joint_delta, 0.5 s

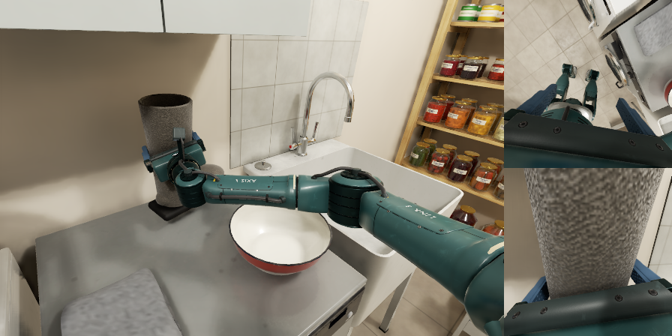R joints 53 67 -57 69 -22 -54 -95, 584 -705 1079, 58 -81 8, -80 -54 27, 110. L joints 128 8 -81 96 -50 98 -86, 286 -45 1212, 0 0 -100, 0 -100 0, 110. Torso joints 394. Camera 298 -107 1350, 10 -88 -47, -99 -14 4

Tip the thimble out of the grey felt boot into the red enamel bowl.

R472515493510505538519490 L500502500502500500501500
